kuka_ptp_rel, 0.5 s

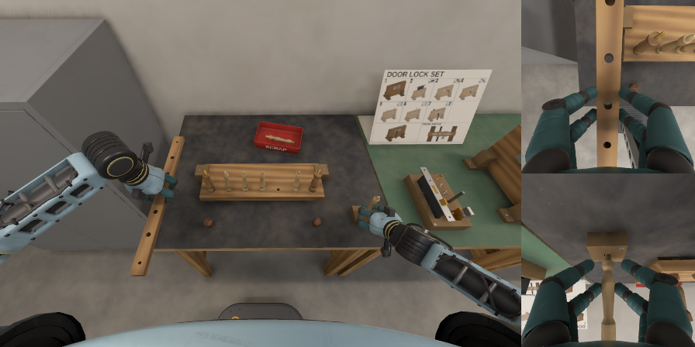R joints -23 60 -21 108 -3 -29 -25, 429 -356 70, 70 0 -71, 0 100 0, 35, tips 19 -26 131, 19 25 131, -19 15 129, -19 -15 129. L joints 20 60 -32 123 53 -89 134, 424 269 210, 21 -1 -98, 0 -100 1, 23, tips 18 20 131, 19 -20 130, -19 -20 130, -19 19 131. Torso joints 823. Base. Head 0 55. Camera 125 0 733, 57 0 -82, 0 -100 0

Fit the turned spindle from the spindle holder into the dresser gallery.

R: PTP_REL {A1 6.14, A2 -3.30, A3 -4.32, A4 8.07, A5 1.36, A6 -12.15, A7 -3.31}
R: GRIP(35.1)
L: PTP_REL {A1 0.01, A2 0.00, A3 0.01, A4 -0.05, A5 0.03, A6 0.02, A7 -0.05}
L: GRIP(8.5)
